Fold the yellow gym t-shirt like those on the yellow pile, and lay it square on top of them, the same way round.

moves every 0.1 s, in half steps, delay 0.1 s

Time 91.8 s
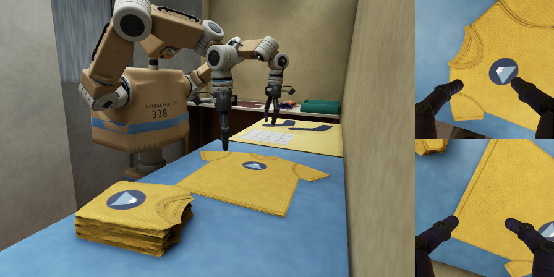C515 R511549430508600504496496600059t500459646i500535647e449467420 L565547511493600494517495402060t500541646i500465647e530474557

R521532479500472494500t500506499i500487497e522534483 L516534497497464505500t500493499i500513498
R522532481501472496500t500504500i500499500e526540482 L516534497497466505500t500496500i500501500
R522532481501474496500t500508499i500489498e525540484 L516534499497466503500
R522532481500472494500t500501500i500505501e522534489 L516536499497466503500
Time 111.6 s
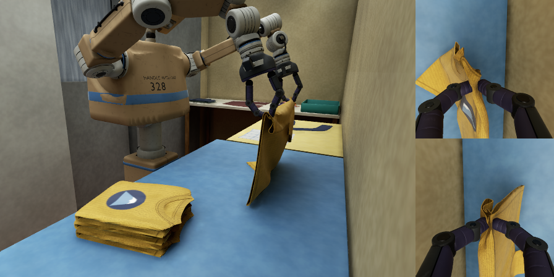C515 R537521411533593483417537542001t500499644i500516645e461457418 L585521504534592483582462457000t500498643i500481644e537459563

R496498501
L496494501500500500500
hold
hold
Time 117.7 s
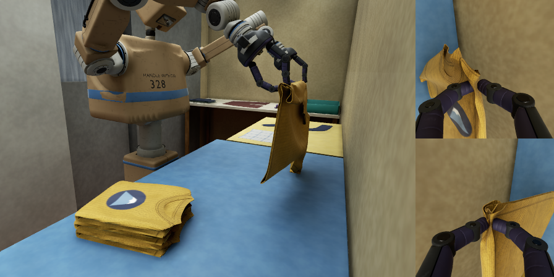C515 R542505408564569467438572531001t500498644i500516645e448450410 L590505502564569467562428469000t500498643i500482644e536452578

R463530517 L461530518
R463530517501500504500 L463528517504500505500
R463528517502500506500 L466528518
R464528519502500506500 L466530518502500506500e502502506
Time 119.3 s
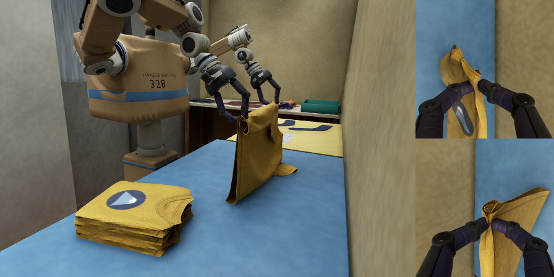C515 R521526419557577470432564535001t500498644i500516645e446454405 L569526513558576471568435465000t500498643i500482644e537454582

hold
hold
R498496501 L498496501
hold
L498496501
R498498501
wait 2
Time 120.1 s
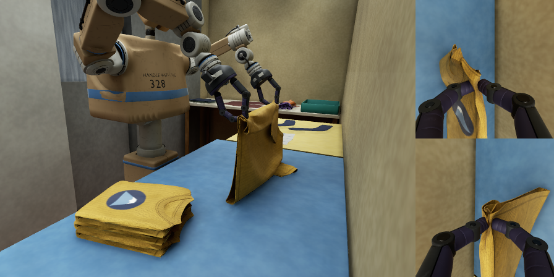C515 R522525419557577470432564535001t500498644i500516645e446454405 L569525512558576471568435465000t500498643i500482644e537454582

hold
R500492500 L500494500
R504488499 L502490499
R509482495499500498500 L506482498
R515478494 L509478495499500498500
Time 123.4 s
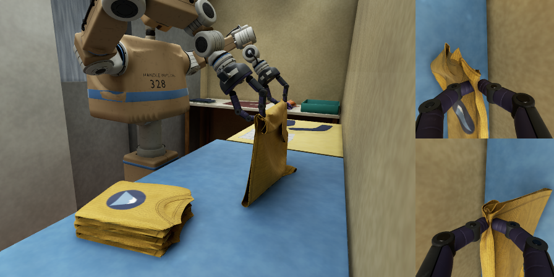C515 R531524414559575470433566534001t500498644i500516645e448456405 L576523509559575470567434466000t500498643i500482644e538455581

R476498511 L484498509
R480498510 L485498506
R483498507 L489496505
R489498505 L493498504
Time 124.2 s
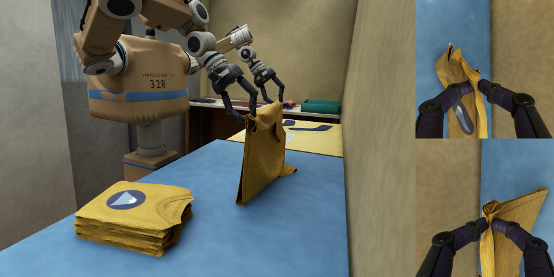C515 R526524416559575470433566535001t500498644i500516645e446456405 L573524511559575470567434466000t500498643i500482644e537454582

hold
hold
hold
hold
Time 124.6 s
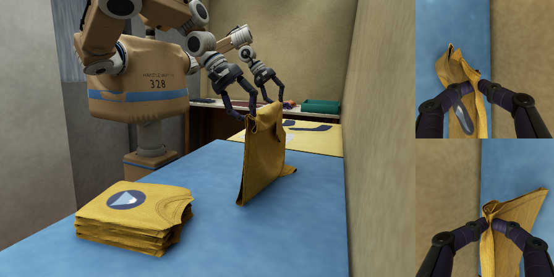C515 R526524416559575470433566535001t500498644i500516645e446456405 L573524511559575470567434466000t500498643i500482644e537454582

hold
R496498501
R491504505499500502500 L495502504
R487508506 L489506505
R486510508 L487510506501502502500
R485510506 L489508505
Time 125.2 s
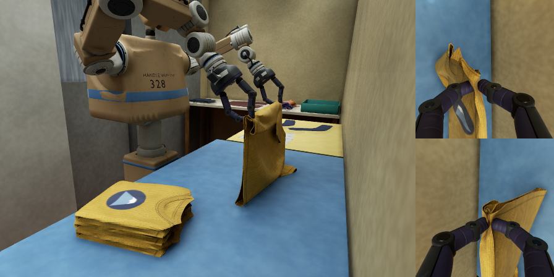C515 R525525417558576470432565534001t500498644i500516645e447456405 L572525511558575470567434466000t500498643i500482644e538455582

L492504502
R494500502
L496498501
hold
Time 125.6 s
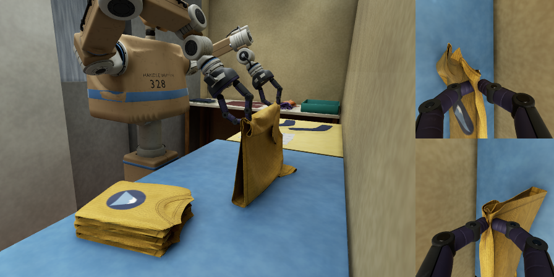C515 R523527418558576470432565534001t500498644i500516645e447456405 L571526512558576470568435465000t500498643i500482644e538455582

hold
hold
hold
hold
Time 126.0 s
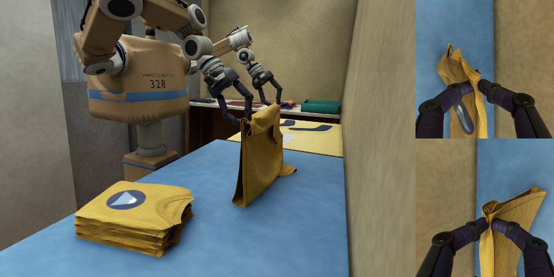C515 R523527418558576470432565534001t500498644i500516645e447456405 L571526512558576470568435465000t500498643i500482644e538455582

B494500500
R496498501 B480500500
B465500500
B458500500
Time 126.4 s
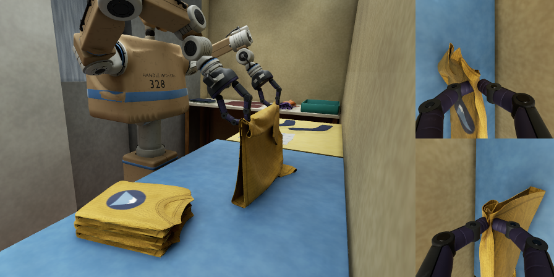C515 R520528420558576470432565534001t500498644i500516645e440456408 L567527514557576470568436465000t500498643i500482644e531455586

L493494504499500498500 B459500500
B471500500
hold
hold
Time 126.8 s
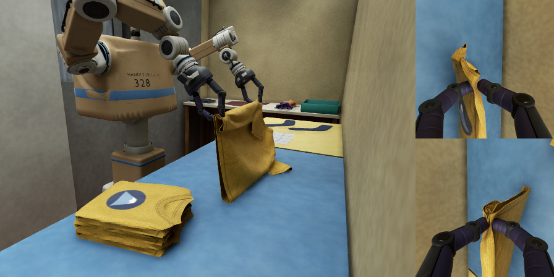C515 R505526428558575470433566534001t500498644i500516645e430457414 L553525522558575470567434465000t500498643i500482644e521455591

hold
hold
hold
hold
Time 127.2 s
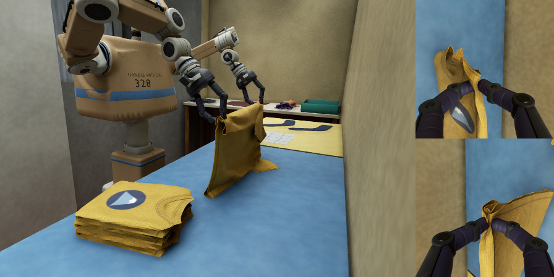C515 R507527427558576470432565534001t500498644i500516645e430456414 L554526521558576470567435465000t500498643i500482644e521455591

hold
hold
hold
hold
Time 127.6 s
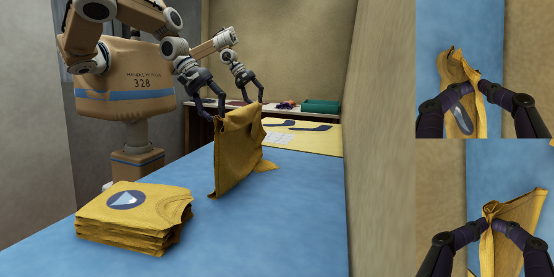C515 R506527427558576470432565534001t500498644i500516645e430456414 L554526521558576470567435465000t500498643i500482644e521455591

hold
hold
hold
hold
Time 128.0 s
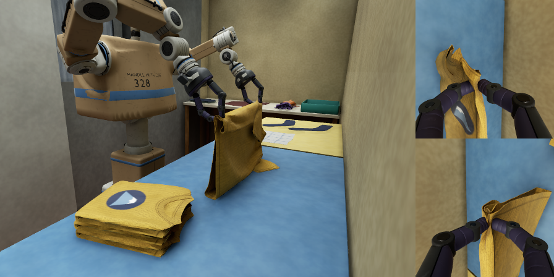C515 R506527427558576470432565534001t500498644i500516645e430456414 L554526521558576470567435465000t500498643i500482644e521455591

hold
hold
hold
hold
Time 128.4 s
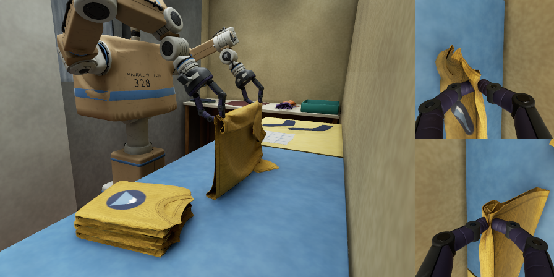C515 R506527427558576470432565534001t500498644i500516645e430456414 L554526521558576470567435465000t500498643i500482644e521455591

hold
hold
hold
hold
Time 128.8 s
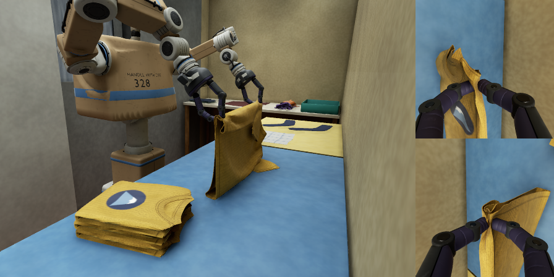C515 R506527427558576470432565534001t500498644i500516645e430456414 L554526521558576470567435465000t500498643i500482644e521455591

hold
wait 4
R500492500 L500492500
R504486499499500498500 L504486499499500498500
R507478496 L507480496
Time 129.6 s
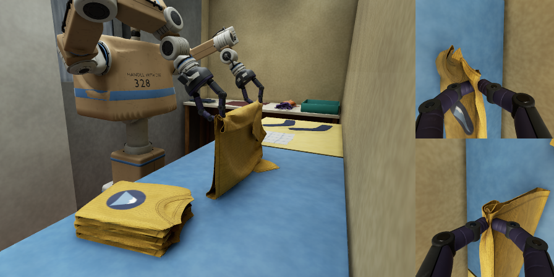C515 R507526427558576470433566534001t500498644i500516645e430456414 L555525521558576470567435465000t500498643i500482644e521455591

R511472495499500496500 L513474494499500496500
R516464491496500495500 L518466490496500495500
R520462490496500495500 L522462489496500495500
R522462489496500495500 L524464489498498494500
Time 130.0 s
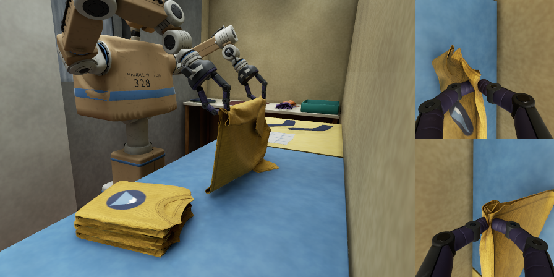C515 R511520425560573469434568533001t500498644i500516645e429454414 L559519519560574468565432466000t500498643i500482644e520453591

R524466489498500494500 L525468486498498494500
R525472486498500494500 L527472486496500493500
R527478486496500493500 L527478486496500493500
R530482487496500493500 L528482488496500495500
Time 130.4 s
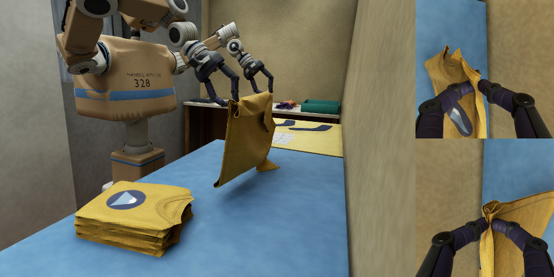C515 R516514422563571468437571532001t500498644i500516645e429453415 L565514515563570468563429468000t500498643i500482644e520453590

R531484485498500492500 L529484485498500494500
R530486483498500494500 L531486485498500492500
R530486483496500495500 L532486482496500493500
R533486484496500493500 L533486484496500495500
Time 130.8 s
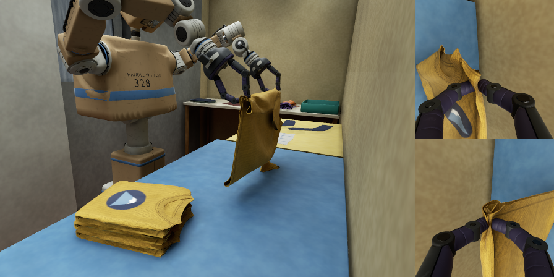C515 R524512418565568466440574531001t500498644i500516645e432454416 L572511512566567466560426469000t500498643i500482644e520454588

R535486483496500493500 L533488484496500495500
R536488481496500493500 L537490483498500492500
R536490481498500494500 L537490483498500492500
R538492480498500494500 L539490482496500493500
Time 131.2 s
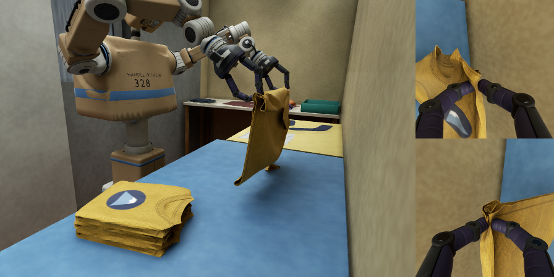C515 R532510414568564465443577529001t500498644i500515645e435456418 L580510508568564465557423471000t500498643i500482644e521456584

R536492481496500493500 L539492482496500495500t500475482e501508477
R533494484496500493500 L533494484498500494500
R529496485 L527494486498500494500
R520496490499500496500 L519496488
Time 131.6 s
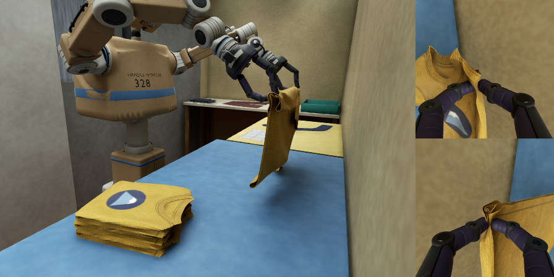C515 R540509410570561464445579528001t500498644i500515644e438459420 L587509504570561464555421472000t500498644i500482644e521457580

R513496494 L513496494497500497500
L504496499
hold
R496496501499500498500
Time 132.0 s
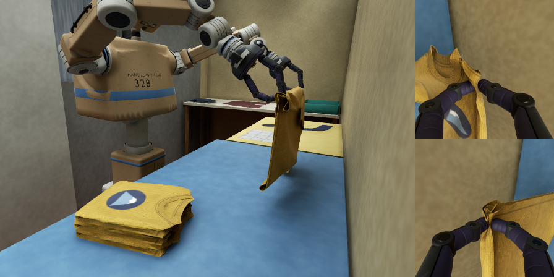C515 R542509409571561464446580528001t500498644i500515644e439459420 L590509503571560464554420473000t500498644i500482644e521458579

hold
hold
hold
hold
